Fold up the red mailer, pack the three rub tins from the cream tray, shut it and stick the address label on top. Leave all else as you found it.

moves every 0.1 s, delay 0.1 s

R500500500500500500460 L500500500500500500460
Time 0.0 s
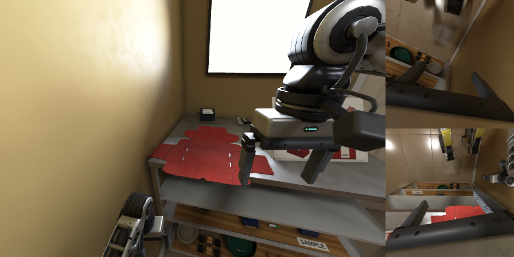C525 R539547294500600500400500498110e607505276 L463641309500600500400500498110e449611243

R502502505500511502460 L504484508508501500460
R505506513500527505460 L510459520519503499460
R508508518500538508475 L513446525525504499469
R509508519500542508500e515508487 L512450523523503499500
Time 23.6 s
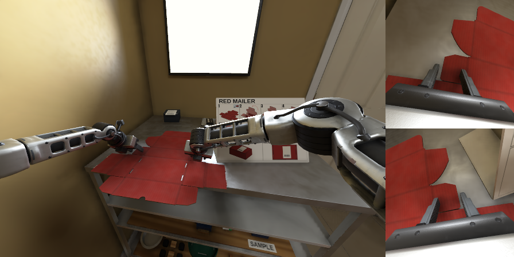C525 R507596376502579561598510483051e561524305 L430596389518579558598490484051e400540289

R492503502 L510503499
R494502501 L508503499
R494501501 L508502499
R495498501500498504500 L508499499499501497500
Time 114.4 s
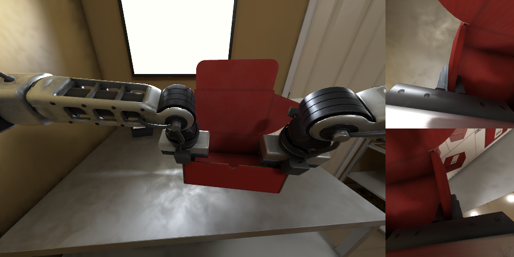C525 R554564320507589545599500485009e615505265 L498564329507589545599500485009e423510295

R501500500 B500500420
B500500423
B500500427
B500500433
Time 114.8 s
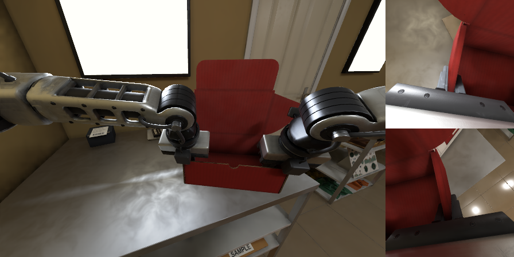C525 R554564320507589545599500485009e614505267 L499564329507589545599500485009e421510293

B500500440
B500500449
R499500501 B500500459
B500500469
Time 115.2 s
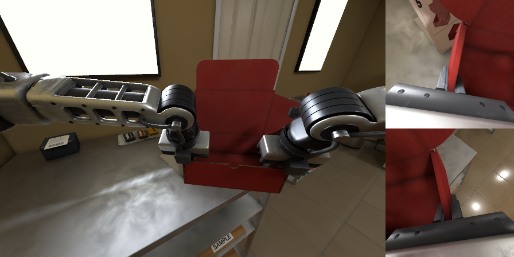C525 R554564320507589545599500485009e614505266 L498564329507589545599500485009e422510294

L499500500 B500500480
L499500499 B500500491
R499500501 L498500499
hold
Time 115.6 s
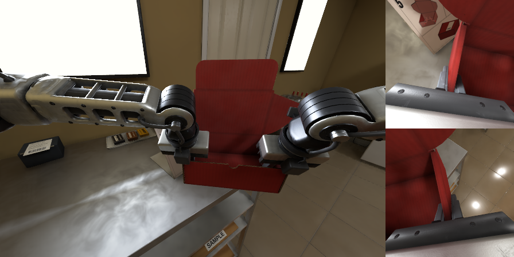C525 R554564320507589545599500486009e615505265 L498564329507589545599500486009e423510295

hold
R501500500
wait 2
R488505501500499500500 L488505498500499500500
R477510501500497500500 L476510496500497500500
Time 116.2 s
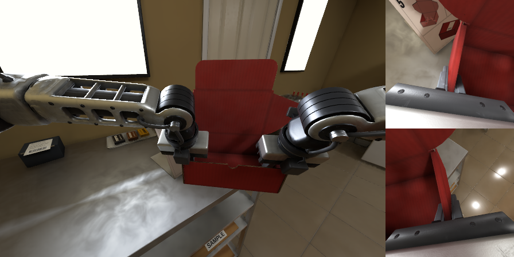C525 R554564320507589545599500486009e615505265 L498564329507589545599499486009e423510295

R471512501500497500500 L470513496500497500500
R472512501500497500500 L471512495500497500500
R472513502500497500500 L472512495500497500500
R472513502500497500500e475493521 L472512495500497501500
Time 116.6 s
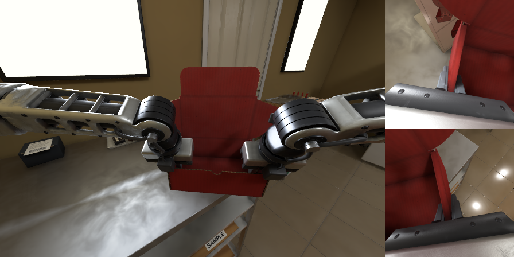C525 R541569321505589545600500490009e604501276 L485570327505589545600499490009e410514291

R472512501500497500500e474493520 L472512495500497500500
R472512501500497500500e473496520 L472512495500497500500
R472512501500497500500e474499519 L472512496
R472512501500497501500e474501518 L472512496500497500500
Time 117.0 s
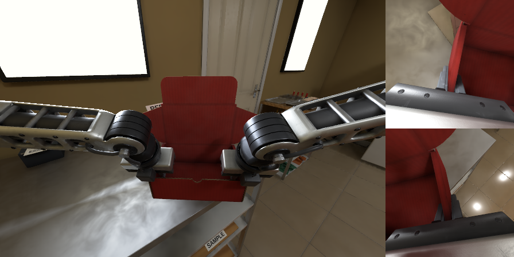C525 R530575322503589546600499495009e593500285 L473575325503589546600499495009e400518286

R472512502500497500500e473502518 L472512495500497500500
R472512502500497500500e473503517 L472512495500497501500
R472513501500497501500e473504515 L472513495500497501500
R473513501500497501500 L473513495500497500500
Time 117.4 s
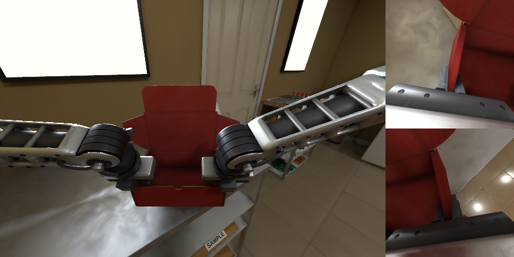C525 R519580322501589545600499499009e584500290 L463580323501589546600499499009e393521280

R477517501500498500500 L477517496500498500500
R482522501500498500500 L482522497500498500500
R490527501 L490527498
R496527500 L497527499e500510502
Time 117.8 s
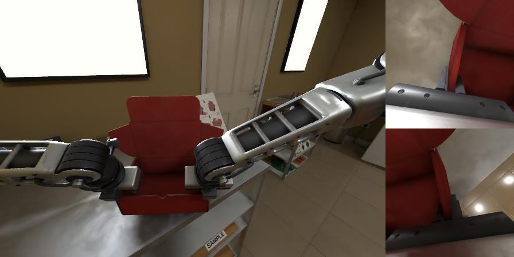C525 R509587322499589545600500503009e574504296 L453587322499589546600499503009e386526273

R500517500 L500517500
R500506500
L500502500
hold
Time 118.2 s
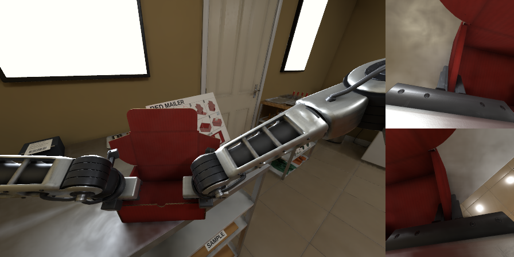C525 R508594323499589545600500503009e571509299 L452594321499589545600500503009e386529274

L500500500500500500500
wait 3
R500500500501500500516 L500500500500500500523
hold
hold
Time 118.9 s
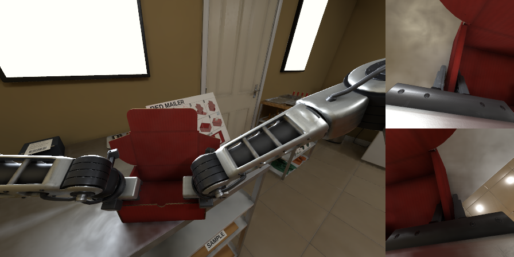C525 R508594322498589545600500503025e571509299 L452594321499589545600500503032e386529274

hold
R500500500 L500499501
R500482500 L500487500
R501458501 L500472500
R503446503502494501500 L500462500
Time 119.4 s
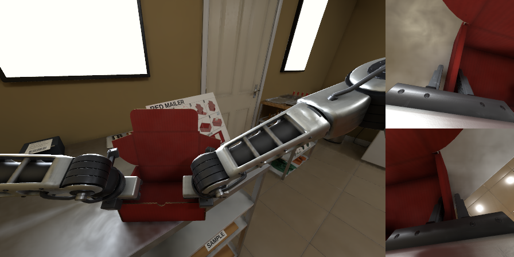C525 R508592322498589545600500503025e572507298 L452592321499589545600500503032e386528274

R506450505503486503500e536481477 L499460500
R510464507505478506500e547495476 L491460502499499499500
R513478508506473507500e553510477 L479461503498497498500
R514488509507471508500e554520477 L462470505496494497500
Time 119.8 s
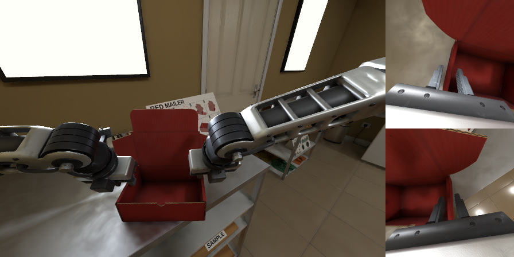C525 R510572324486587548598504522025e586500289 L450576322499589545600499504032e384522270

R514491509507471508500 L448482507495491497500
R513493507506471507500 L441489510495490497500
R513495507506471507500 L441491512495490497500
R513494507507471507500 L446495521498488499500e495505488
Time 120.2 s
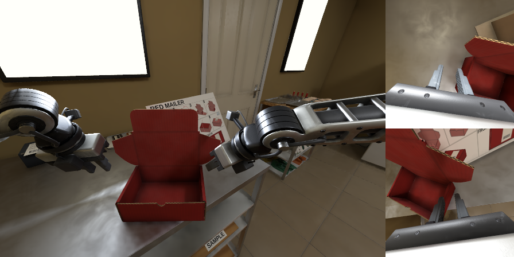C525 R517567328453578542576511564025e610513277 L427566325498592538598495517032e376526254

R514494506507472507500e524536486 L453500532502487502500e502498501
R514494506507472507500e518542491 L459503542505485505500
R516494506507471507500 L462505550507484507500
R516493508507470507500 L464508554509485508500
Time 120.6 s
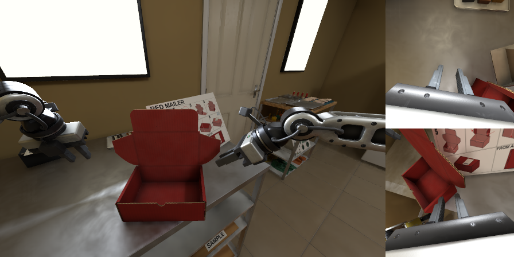C525 R522565330433569528547511587025e617525273 L410565337491592539594496533032e376525255

R515491511508469508500 L467509554511487508500
R512488521507473507500 L473511553512490508500
R507485536505480505500 L481513552512494508500
R501483549503488503500 L486515550512498508500
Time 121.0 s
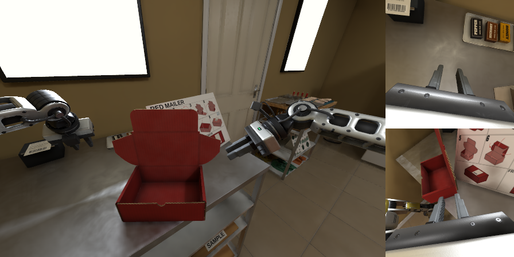C525 R529561336420560503507504600025e616533277 L395569359473584547586499550032e381525267

R497484555 L489517549513500508500e518506527
R496488544 L490517549513500508500
R498494522 L491516549513500508500
L492516548513501508500
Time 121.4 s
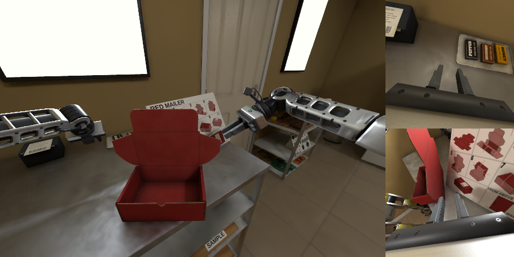C525 R529554356418557495495502600025e600532292 L389575379463571560585500553032e389528278

L492515548513501508500
L495512538511501506500
L500507519506501503500
L503502505
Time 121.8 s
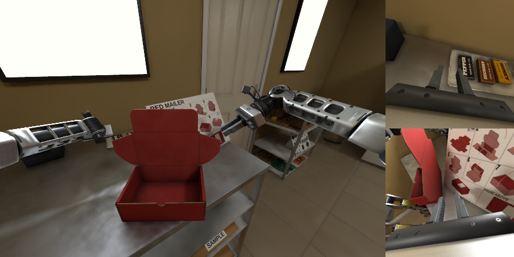C525 R528554357418558496496502600025e599532293 L385581398456556570585500553032e400536289

hold
hold
hold
hold
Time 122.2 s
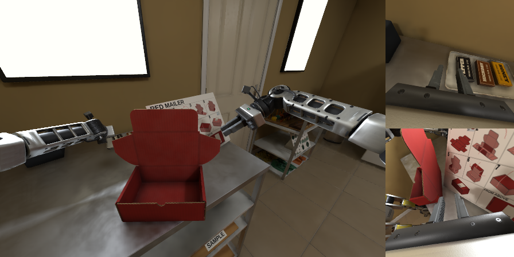C525 R529554357418558496496501600025e599532293 L385582399456555571585500552032e401536290

L501500502
hold
hold
hold
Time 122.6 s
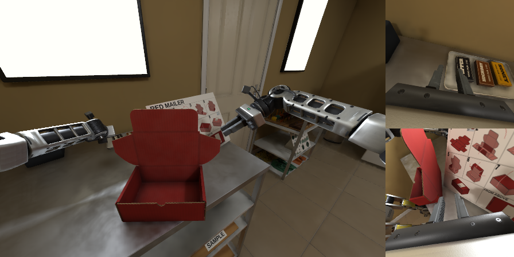C525 R529554357418558496496501600025e599532293 L386582400456555572585500552032e402537290

L498512501500500500494
L496523503
L497526503
L498521502
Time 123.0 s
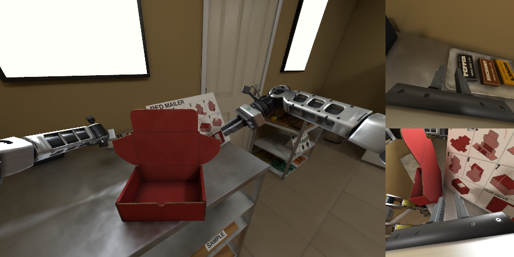C525 R529554357418558496496501600025e599532293 L385588400456555571585500552026e403539291

L499517501
L499515500500499500500
L500509500
hold
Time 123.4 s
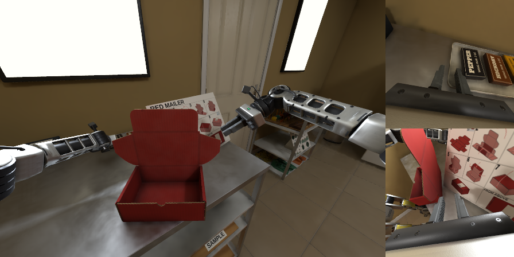C525 R529554357418558496496501600025e599532293 L384595401456555571585500553026e405544292

hold
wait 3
L499500499
L498500499
hold
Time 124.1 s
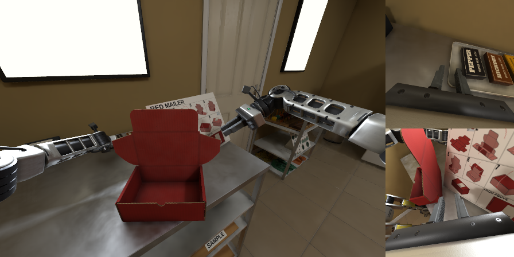C525 R529554357418558496496501600025e599532293 L384595400456555571585500553026e405544292

hold
hold
L500502500
L500504500
L501504500
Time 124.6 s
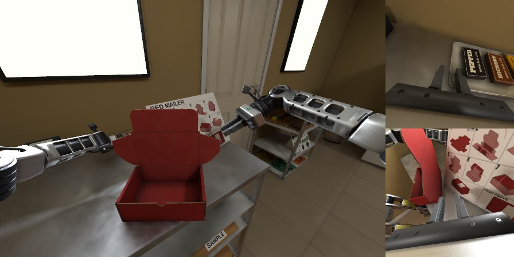C525 R529554357418558496496501600025e599532293 L384595401456555571585500553026e405544292

L501504500500500500500
hold
hold
L500502499499500500474
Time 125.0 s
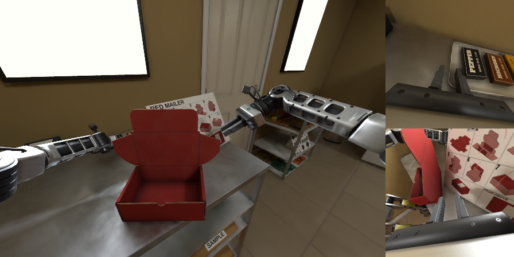C525 R528554357418558496496501600025e599532293 L384595401456554572585500553026e406545293

L500500499
hold
L499500499
L497500495499500499500
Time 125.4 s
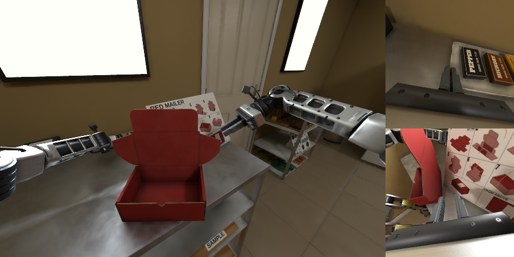C525 R529554357418558496496501600025e599532293 L384595400456554571585500553002e405544292

L494500490498500499500
L492500484496500498500
L491500480495500497500e481490487
L490500477495500497500e479489483
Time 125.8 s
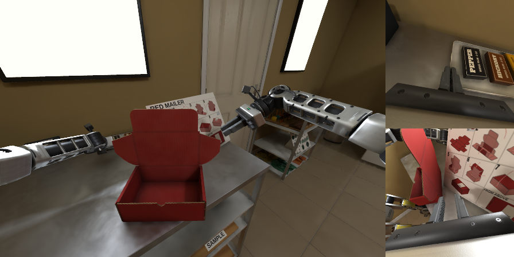C525 R529554357418558496496501600025e599532293 L381596395457559569585500553003e399542288

L490500475495500497500e479488482
L491500472495500496500e478490481
L491500470494500496500
L492500468493501496500
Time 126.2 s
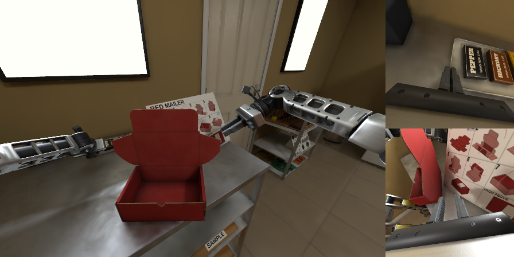C525 R529554357418558496496502600025e599532293 L378596385460565565585500553003e392538282

L493500467493501495500
L496500466493500495500
L498500466492500496500
L499500466492500496500
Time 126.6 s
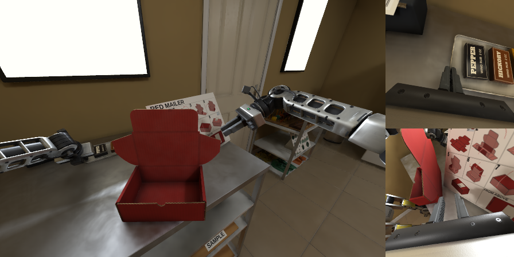C525 R529554357418558496496501600025e599532293 L375596370464574557585500553003e384536272

L501500466493500495500
L503500466493500495500
L505500467492501495500
L506500469493501496500
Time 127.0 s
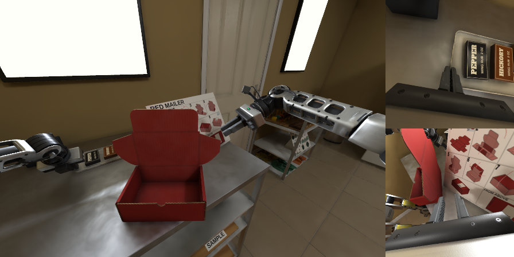C525 R529554357418558496496501600025e599532293 L376596356469582549585500553003e378535262

L508500471494501496500
L508500472494500496500
L509500474494501496500
L509501477494501497500
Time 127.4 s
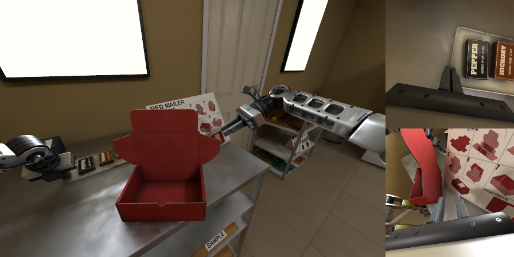C525 R529554357418558496496501600025e599532293 L379596344474587541585500553003e374535253

L509501480495501497500
L507500484496501498500
L506500487497501498500
L504500493
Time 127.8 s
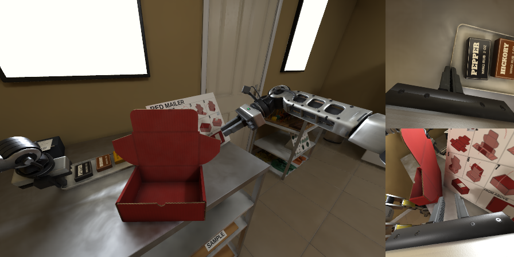C525 R529554357418558496496501600025e599532293 L382596336478591535585500553003e373535248

hold
hold
hold
L500500500500500500524
hold
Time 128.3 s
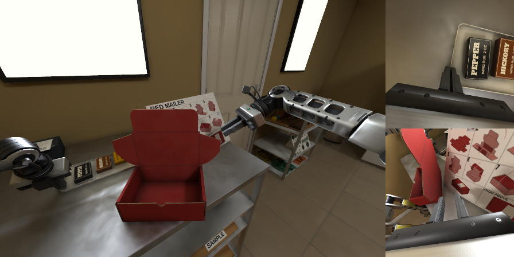C525 R529554357418558496496501600025e599532293 L382597335479591535585500553002e373536247

hold
hold
L500493500500501500500
L500481501
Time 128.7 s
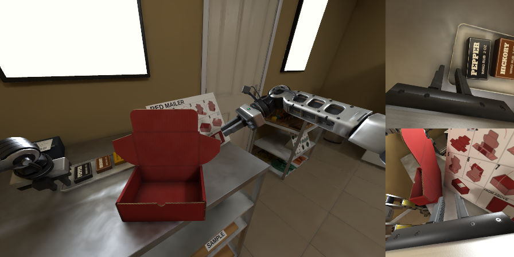C525 R529554357418558496496501600025e599532293 L383597335479591535585500553026e373536247

L501474504499508500500e500493498
L503475508498520500500e501492500
L505480512498528501500
L506487513498532501500
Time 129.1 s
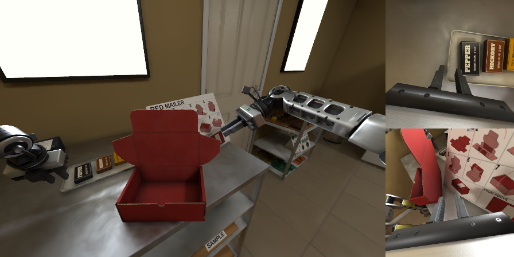C525 R529554357418558496496501600025e599532293 L383588336484592536592500540026e373533247

L506491513497533501500
L506493513497533500500
L506493512498533500500
L506493512498533501500
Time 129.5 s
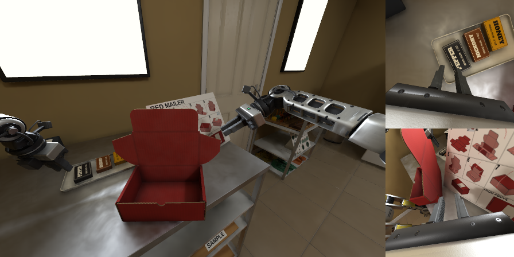C525 R529554357418558496496501600025e599532293 L386582342503593536599502488026e374532252

L506493511498533501500
L506493511498533501500
L505493511497533501500
L505493511497533501500
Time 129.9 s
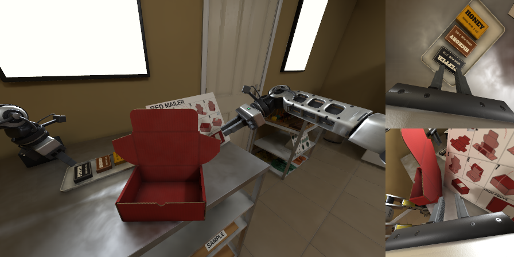C525 R529554357418558496496501600025e599532293 L388579347517594528583502444026e378530261

L504495508498526500500e513493524
L502498504500513500500e506495510
hold
hold
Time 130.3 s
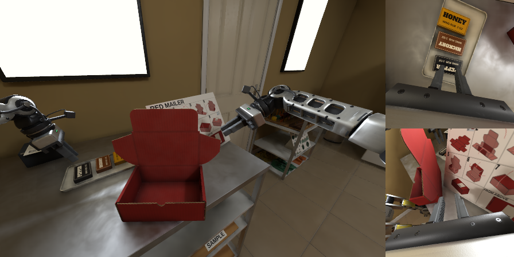C525 R528554357418558496496501600025e599532293 L390577350524595520563500422026e381529267

hold
L500500500500500500540
L500499500500500500540
L500499500500500500540
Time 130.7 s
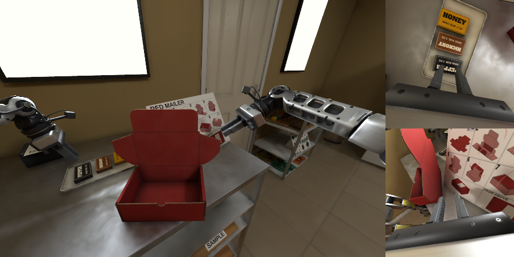C525 R529554357418558496496501600025e599532293 L390578350524595520563500422044e381529267

L500500500500500500539
hold
hold
L499509500
